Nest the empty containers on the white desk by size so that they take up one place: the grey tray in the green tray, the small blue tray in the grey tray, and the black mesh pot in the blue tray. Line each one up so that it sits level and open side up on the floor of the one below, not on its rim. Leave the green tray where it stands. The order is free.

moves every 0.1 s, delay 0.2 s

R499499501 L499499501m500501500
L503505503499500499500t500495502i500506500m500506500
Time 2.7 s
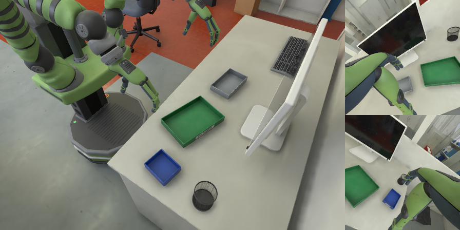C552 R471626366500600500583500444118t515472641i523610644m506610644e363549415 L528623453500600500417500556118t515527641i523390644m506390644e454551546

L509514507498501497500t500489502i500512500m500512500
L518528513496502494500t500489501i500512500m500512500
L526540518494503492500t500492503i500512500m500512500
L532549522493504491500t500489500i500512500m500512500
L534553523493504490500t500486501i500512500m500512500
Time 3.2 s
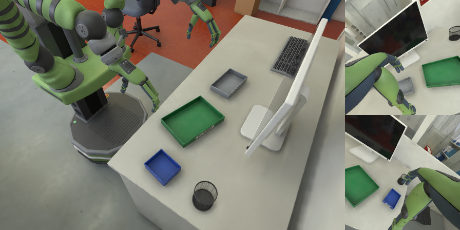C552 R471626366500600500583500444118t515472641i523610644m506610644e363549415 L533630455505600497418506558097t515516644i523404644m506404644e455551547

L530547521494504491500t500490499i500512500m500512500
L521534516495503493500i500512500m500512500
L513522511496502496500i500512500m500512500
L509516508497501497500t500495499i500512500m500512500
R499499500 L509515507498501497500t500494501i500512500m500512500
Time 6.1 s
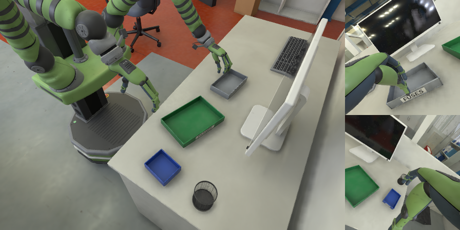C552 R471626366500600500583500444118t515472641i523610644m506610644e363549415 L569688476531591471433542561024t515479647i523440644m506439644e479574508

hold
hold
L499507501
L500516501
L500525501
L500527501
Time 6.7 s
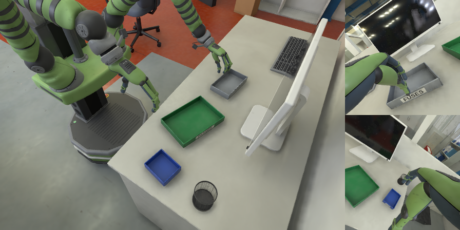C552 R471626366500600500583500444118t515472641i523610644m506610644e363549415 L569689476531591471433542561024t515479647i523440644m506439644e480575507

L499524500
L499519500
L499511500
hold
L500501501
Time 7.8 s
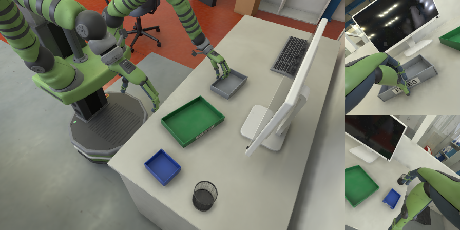C552 R471626366500600500583500444118t515472641i523610644m506610644e363549415 L570699476531591471433542561022t515478647i523441644m506441644e485582504

Lt500495500i500506500m500505500
Lt500495500i500506500m500505500
Li500506500m500505500
Lt500496499i500501499m500505500
Lt500496499m500505500
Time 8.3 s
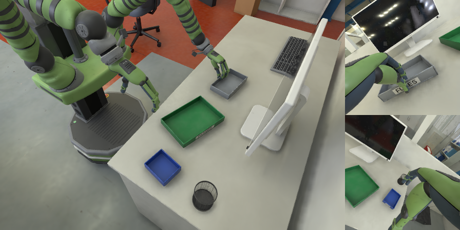C552 R471626366500600500583500444118t515472641i523610644m506610644e363549415 L570699476531591471433542561006t515471646i523450644m506449644e485582504

Lt500499500i500502499m500500499
Lt500496500i499507498m500502498
Lt501489500i498510497m500504497
Lt501484499i498510496m500505497
hold
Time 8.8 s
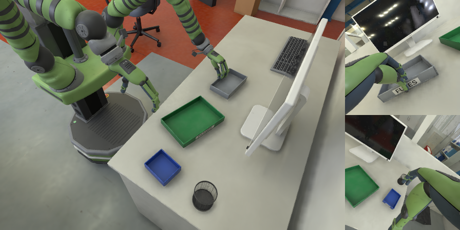C552 R471626366500600500583500444118t515472641i523610644m506610644e363549415 L570699476531591471433542561003t515470646i523452644m506451643e485582504

Lt501484499i498510496m500506498
Li497510496
hold
hold
L499494500
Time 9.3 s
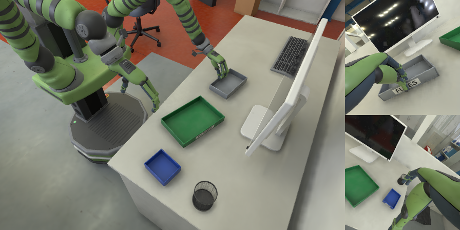C552 R471626366500600500583500444118t515472641i523610644m506610644e363549415 L570699476531591472433542561001t514469646i523453644m507452644e485582504

L499487500e494493500
L497475497
L492466492500501499500
L482464480500502499500
L472469468500503500500t503484499i498508496m499506496e471475497
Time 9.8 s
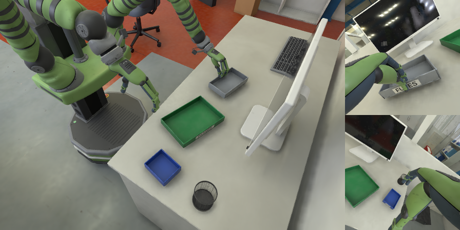C552 R471626366500600500583500444118t515472641i523610644m506610644e363549415 L569694475531591471433542561001t514469646i523454644m507451644e482577505

L463479457500504500500e470481488
L459487452500504500500e470486481
L457493450500504500500e471490478
L456494449500504500500
L456495449500504500500
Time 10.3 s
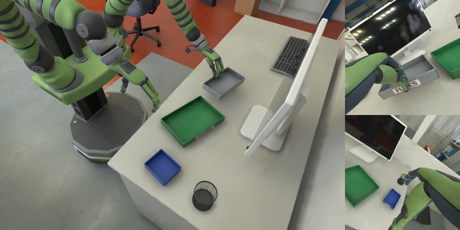C552 R471626366500600500583500444118t515472641i523610644m506610644e363549415 L556685459530591470436542564002t514469646i523454644m506451644e470569501

L456495449500504500500
L456495449499504500500e469497475
L455495449500504500500
L456496449500504500500
L456496449500504499500
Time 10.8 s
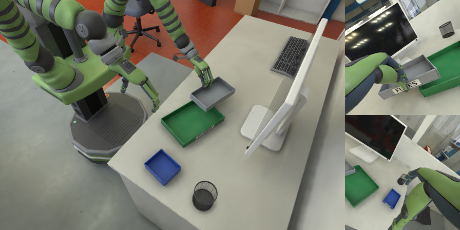C552 R471626366500600500583500444118t515472641i523610644m506610644e363549415 L538684439528591469439542568002t514469646i523454644m506451644e458567492

L456498449499504499500e467503473
L457500450499504500500e466506472
L462502456499503500500e470507474
L469503465
L480503478
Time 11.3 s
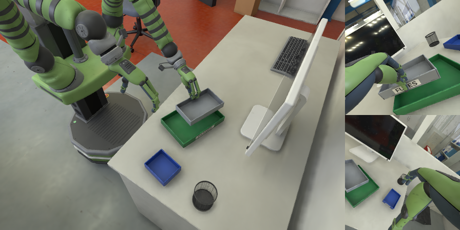C552 R471626366500600500583500444118t515472641i523610644m506610644e363549415 L521684418526591467443542571002t514469646i523454644m506451644e444568482

hold
hold
hold
Lt504483499
hold
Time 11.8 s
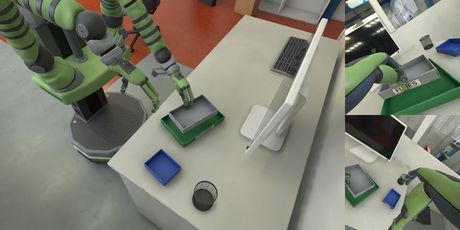C552 R471626366500600500583500444118t515472641i523610644m506610644e363549415 L516685412526591467444542571001t514469646i523454644m506451644e440569478

hold
hold
L500498502
hold
hold
L500502501500498500500
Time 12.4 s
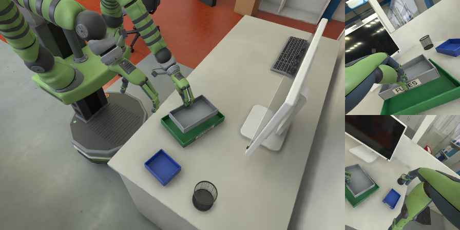C552 R471626366500600500583500444118t515472641i523610644m506610644e363549415 L516685413526591467444542571002t515469646i523453644m506451644e440569479

L501505501500496500500
L500511500500496500500
L500515500
L500520500499498500500
L500523501
L500523501
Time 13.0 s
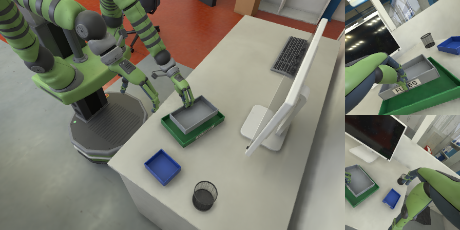C552 R471626366500600500583500444118t515472641i523610644m506610644e363549415 L517689412527591468441542569001t515469646i523453644m506451644e439573474

L499520501
L499515501
L499511501
hold
Lt503484499i499507497
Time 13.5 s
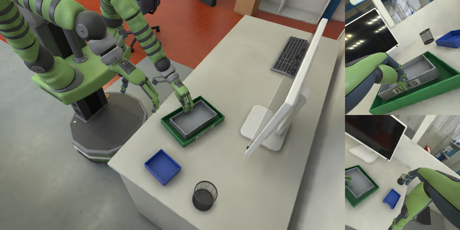C552 R471626366500600500583500444118t515472641i523610644m506610644e363549415 L517697412527591468440542568001t515469646i523453644m506451644e441578470

L500500501
hold
hold
R500510499498501498500t500505502i500495500m500494500 L500500501500500500500t501492499i499504498m500503498
R502522496497503496500t500511502i500489500m500489500 Lt499500500i499500500m500501500
R503539492495504493500t500512502i500488500m500488500 Lt500501500i500499500m500499500
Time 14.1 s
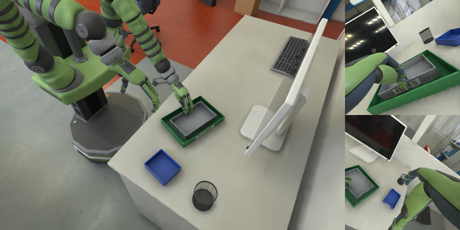C552 R471626366500600500583500444118t515472641i523610644m506610644e363549415 L517698412527591468440542568002t515469646i524453644m506451644e442579469

R505551489493506490500t500508503i500488500m500488500 Lt500502501i500499500m500499500
R505559488492506489500t500510500i500488500m500488500 Lt500502500i500498499m500498499
R505560489491506489500t500508499i500488500m500488500 Lt500503500i500497499m500497499
R505558490492506490500t500504498i500488500m500488500 Lt500507500i500491500m500493500
R504553491492505490500t500505500i500488500m500488500e583521563 L499499501500500500500t500504500
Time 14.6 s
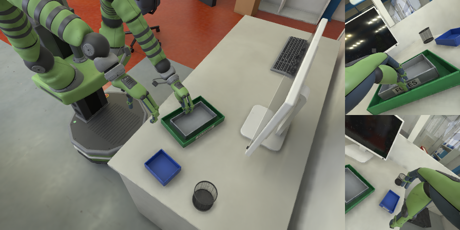C552 R474644361511599492578487438085t515490645i523590644m506590644e373549421 L517699412527591468440542568007t515472646i524450644m506449643e442579469

R504552489491505490500t500508499i500488500m500488500e584532556 Lt500501500i499495500
R504554487490506490500t500509500i500488500m500488500e585543548
R503547488491506492500t500507501i500488500m500488500e572544535
R502530491t500510501i500488500m500488500e548532521 Le508498505
R500514496t500511501i500495500m500495500 Le515495510
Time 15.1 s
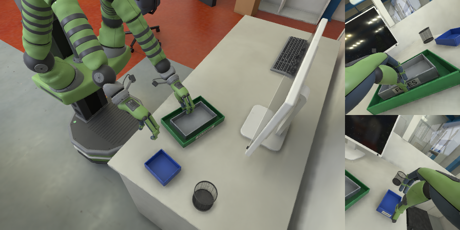C552 R476666356522595480570470435057t515498645i523570644m506570644e405561442 L517699413527591468440542568018t515475646i523442644m506442644e441579469

R500511498498501498500t500511501i500496500m500496500 L500497501e519493514
R502527496497501497500t500512501 L499493501e516491516
R503542494496502496500t500512501 L500486501e510487517
R503547493t500504501i500496499m500498499 L499477501
R502538494498502498500t499500500i500501500m500500499 L498467502
